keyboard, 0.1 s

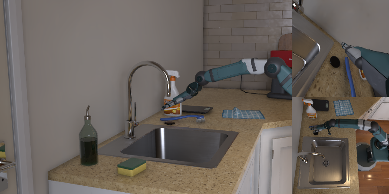R 168 419 1920, -4 100 3, -85 -5 53, 30, tips 55 104 74, 27 143 97, 4 154 102. Camera 1387, 0 16 99, 100 1 0

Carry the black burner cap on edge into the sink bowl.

> x1 middle 0 0 -2
